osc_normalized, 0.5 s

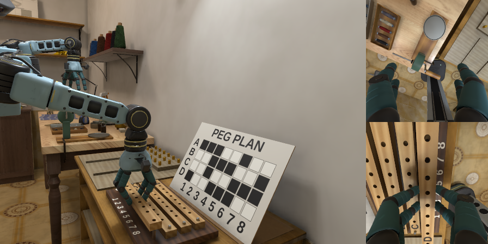R 160 -637 68, 0 0 -100, -89 46 0, 23, tips 18 -19 130, 19 21 131, -19 21 131, -19 -19 130. L 480 110 340, 0 0 -100, 0 -100 0, 112, tips 19 66 131, 19 -66 131, -19 -66 131, -19 66 131. Base. Camera -326 -1101 383, 83 54 -15, 55 -84 4

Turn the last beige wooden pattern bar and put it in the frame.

[-0.001, 0.001, -0.069, 0.000, 0.000, 0.000, 0.85, 0.000, 0.000, 0.000, 0.000, 0.000, 0.000, 0.000, 0.000, 0.000, 0.000, 0.000, 0.000, 0.000, 0.000, 0.000, 0.000, 0.000, 0.000, -1.00, 0.000, 0.000, 0.000, 0.000, 0.000, 0.000, 0.000, 0.000, 0.000, 0.000, 0.000, 0.000, 0.000, 0.000, 0.000]
